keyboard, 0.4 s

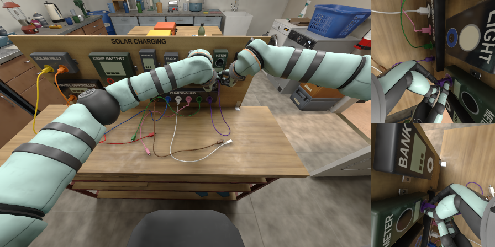R 143 284 506, -60 33 73, 49 87 2, 3, tips 16 29 104, 13 51 106, 6 38 52. L 137 285 487, 71 13 69, 18 -98 0, 0, tips 11 -31 104, 13 -46 106, 6 -37 54. Base. Head 0 42. Camera 504, 0 76 65, 100 0 0

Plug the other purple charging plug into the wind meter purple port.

R> x3
